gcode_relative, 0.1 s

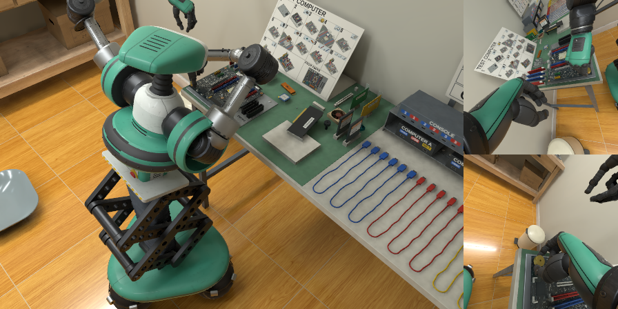R 357 200 886, 0 -1 -100, 41 91 -1, 7, tips 13 32 123, 16 64 126, 6 44 65, -10 41 58, -21 40 52. L 455 365 1024, 1 0 -100, -49 87 0, 13, tips 15 -33 125, 24 -61 126, 7 -61 126, -10 -41 66, -21 -39 59. Base. Camera -416 -951 1964, 44 51 -74, 76 -65 -1

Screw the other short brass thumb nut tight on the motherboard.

T1 G91 G1 X-0.6 Y0.4 Z-0.1 A0.1 B-0.1 C-11.1 S0.0
T2 G91 G1 X0.0 Y0.0 Z0.0 A0.0 B0.0 C0.0 S13.7
